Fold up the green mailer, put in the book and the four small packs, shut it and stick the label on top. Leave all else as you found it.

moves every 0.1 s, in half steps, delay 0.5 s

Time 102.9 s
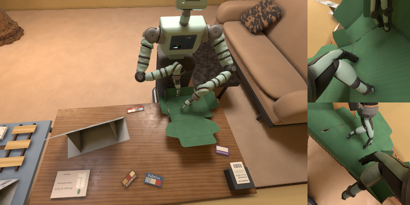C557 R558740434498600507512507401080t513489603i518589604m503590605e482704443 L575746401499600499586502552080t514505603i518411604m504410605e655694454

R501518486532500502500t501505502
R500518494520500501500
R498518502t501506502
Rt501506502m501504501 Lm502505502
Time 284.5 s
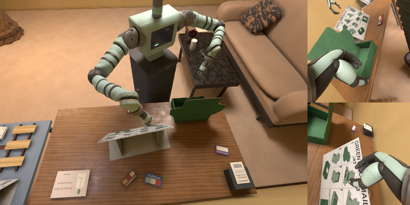C557 R496671339483597519588524458029t513518604i518560605m503561605e429644385 L596696442500600499553501585035t513485604i518437605m504437605e636652529

R545542584495474491500
R548542585495474491500
R548542585497474490500
R545542584497474490500e525554515
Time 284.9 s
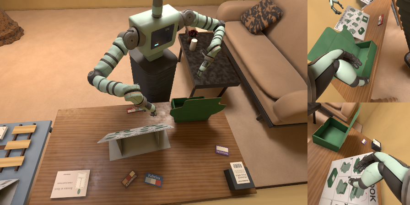C557 R503675353486598511596516478029t513518604i518560605m503561605e427652388 L596696442500600499553500585035t513485604i518437605m504437605e636652529

R545542584497474490500
R547542583495474491500
R542538577495476491500
R525524547498486494500
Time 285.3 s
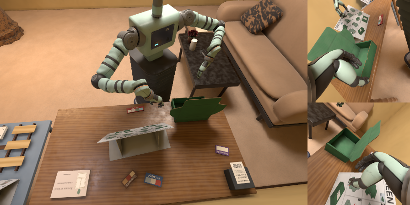C557 R513685371491599505600509497029t513518604i518560605m503561605e429662391 L596696442500600499553500585035t513485604i518437605m504437605e636652529

R507508515
hold
hold
R498502501
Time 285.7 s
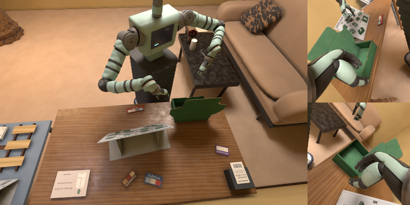C557 R524694389498600500599502517029t513518604i518560605m503561605e435674396 L596696442500600499553500585035t513485604i518437605m504437605e636652529

hold
R498508501e496490488 L498506501
R498520501e485472471 L498520501e508500494
R500536500e482464458 L498538501e512506493
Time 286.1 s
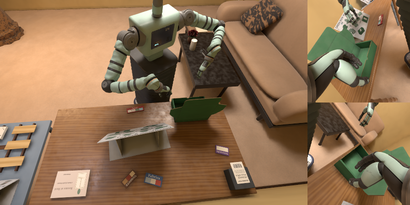C557 R526695393499600500598501521029t513518604i518560605m503561605e436675396 L596696442500600499553501585035t513485604i518437605m504437605e636652529

R499550498e484474461 L500548500e512518493
R497556500503500500500e489486468 L500554500501500502500e512526493
R498548501e493494472 L498548501e511526494
R500540503e498498476 L500540503e511524494
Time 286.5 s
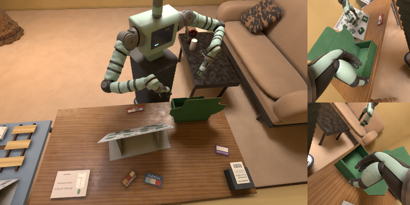C557 R526697393499600500598501521029t513518604i518560605m503561605e434673394 L596698442500600500553500585035t513485604i518437605m504437605e637652529

R498536504e498496476 L500538503499500498500e511522494
R498528501499500498500e498492476 L497530503e511518494
R498514501e500484477 L497514503e511506494
Re500482487 Le506496498
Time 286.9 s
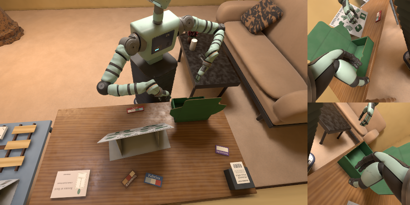C557 R526709393499600501598501521029t513518604i518560605m503561605e432671387 L596709442499600500553500585035t513485604i518437605m504437605e639658527

hold
hold
hold
L500502500
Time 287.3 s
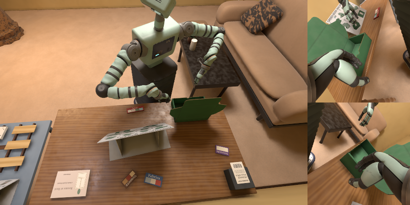C557 R526715393499600500598501521029t513518604i518560605m503561605e431670382 L596715442500600500553500585035t513485604i518437605m504437605e641663526

Le497522505
Le488554510
Le479574512
L497502503499500498500e471584508
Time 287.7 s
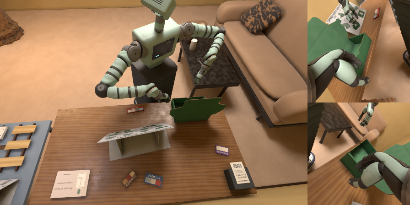C557 R526714393499600500598501521029t513518604i518560605m503561605e431669382 L596715443500600500553500585035t513485604i518437605m504437605e641662526

Le463588502
L498504501e456590497
Le449592487
Le442590480
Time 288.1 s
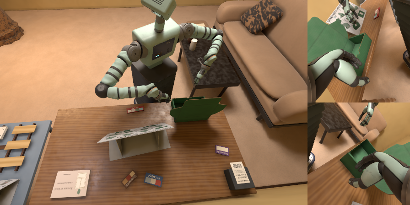C557 R526714393499600500598501521029t513518604i518560605m503561605e431669382 L596715442500600500553501585035t513485604i518437605m504437605e638673528

Le455562480
L498502501
hold
hold
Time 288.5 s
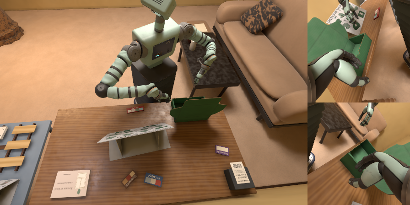C557 R526715393499600500598501521029t513518604i518560605m503561605e431669382 L596715442499600499553501585035t513485604i518437605m504437605e628694528

B499499501
B495496504
B490492509
L495500504 B485487514
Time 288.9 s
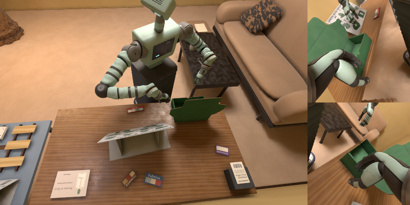C557 R526715393499600500598501521029t513518604i518560605m503561605e431669382 L596715442500600499553501585035t513485604i518437605m504437605e622702526

B480482518
B476479523
B472475527
B467471531
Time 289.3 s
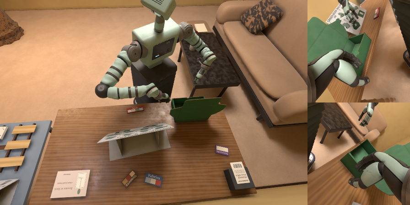C557 R525715394499600500598501522029t513518604i518560605m503561605e430669382 L594715444500600500552500585035t513485604i518437605m504437605e618702529

B463467534
B460464537
B457461541
B455459543
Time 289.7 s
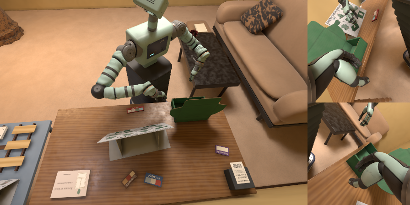C557 R518714398499600500596501529029t513518604i518560605m503561605e424669379 L583715453500600499546501589035t513485604i518437605m504437605e602702539

R497502499 B452457545
B450454547
B450453549
B449453550
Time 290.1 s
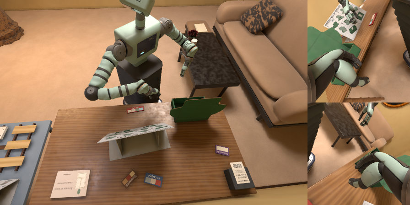C557 R505714405499600500592501540029t513518604i518560605m503561605e414669375 L564715467500600499535501594035t513485604i518437605m504437605e572702554

B447452550
B448452549
B449453549
B450454548
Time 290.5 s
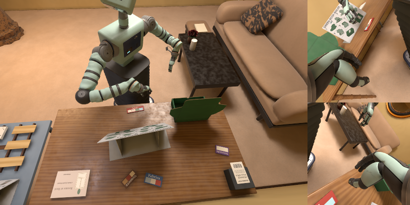C557 R486714411499600500584501554029t513518604i518560605m503561605e403669367 L534715482500600499519501598035t513485604i518437605m504437605e533702568

B451455546
B453457544
B455459542
B458462540
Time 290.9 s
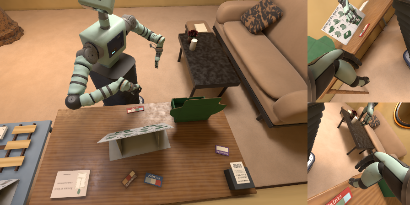C557 R468714414499600500575501567029t513518604i518560605m503561605e392669358 L504715492500600499504501600035t513485604i518437605m504437605e490702576

B461465537
B465469533
B469472529
B473476526
